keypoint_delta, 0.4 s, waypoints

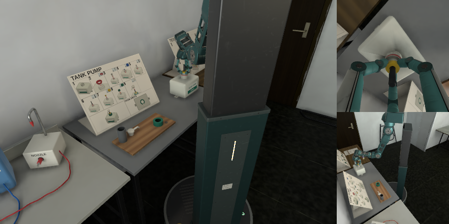R 85 545 1315, 0 100 2, -32 2 -95, 22, tips 0 -20 151, 16 9 150, -16 9 151. Base. Camera 692, -2 54 84, 100 3 0

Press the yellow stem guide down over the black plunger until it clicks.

R500507501497501483504499506t500499500i500500500m500500500 B500500500
